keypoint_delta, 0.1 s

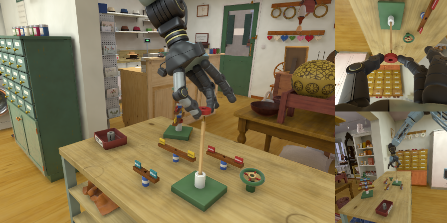R 93 170 563, 36 87 -32, 71 -3 71, 33, tips 0 -30 176, 30 95 176, 0 26 178, -30 95 176. Camera 431, 0 31 95, 100 -1 0

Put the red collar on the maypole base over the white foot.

R501516500511500511490501490t500508498i500500500m500489497r500500500
